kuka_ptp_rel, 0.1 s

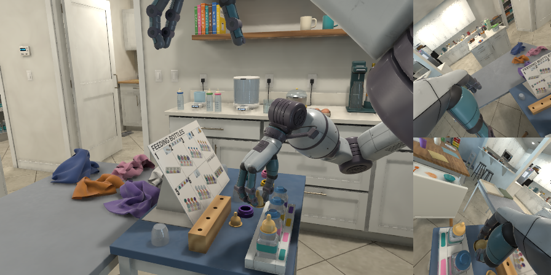R joints 63 33 -39 120 51 -84 10, 634 -35 148, 0 1 -100, 67 74 1, 23, tips 21 35 153, 30 78 155, 6 79 154. L joints 121 46 -56 104 72 -104 49, 716 213 567, 0 0 -100, -100 0 0, 119, tips 22 14 152, 30 -130 154, 6 -130 154. Torso joints 465. Base. Camera 529 785 535, 29 -93 -25, -96 -29 -2

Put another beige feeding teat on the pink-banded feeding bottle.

R: PTP_REL {A1 -1.04, A2 0.56, A3 0.06, A4 1.53, A5 -0.94, A6 -0.42, A7 1.71}
R: GRIP(7.5)
L: PTP_REL {A1 -0.03, A2 0.00, A3 -0.01, A4 -0.07, A5 -0.02, A6 0.04, A7 -0.06}
